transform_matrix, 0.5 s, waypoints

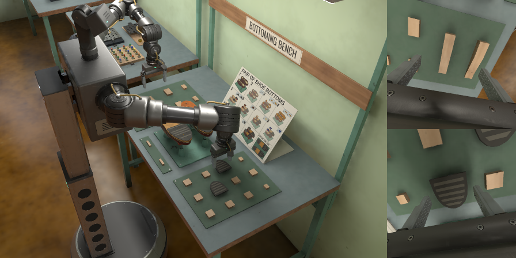R 505 -280 42, 0 0 -100, -100 -6 0, 79. L 401 268 191, 0 0 -100, -100 -4 0, 108. Base. Camera -173 -1308 1315, 34 67 -66, 89 -45 0
right matrix: 0.058 -0.998 0.001 0.505 -0.998 -0.058 0.002 -0.280 -0.002 -0.001 -1.000 0.042; gripper: 0.079
left matrix: 0.045 -0.999 -0.001 0.401 -0.999 -0.045 0.002 0.268 -0.002 0.001 -1.000 0.191; gripper: 0.108
base: 0.000 0.000 0.000

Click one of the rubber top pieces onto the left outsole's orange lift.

right matrix: 0.058 -0.998 0.001 0.506 -0.998 -0.058 0.002 -0.278 -0.002 -0.001 -1.000 0.020
